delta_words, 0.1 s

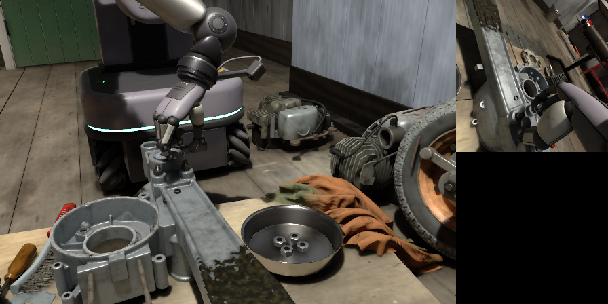R -77 246 568, 0 100 0, -65 0 -76, 12, tips 14 22 90, 14 57 92, 6 36 62, -9 34 56. Camera 465, -1 39 92, 100 4 0

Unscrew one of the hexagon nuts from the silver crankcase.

R down 14 ccw 1 open 1t500499500i500500500m500500500r500500501
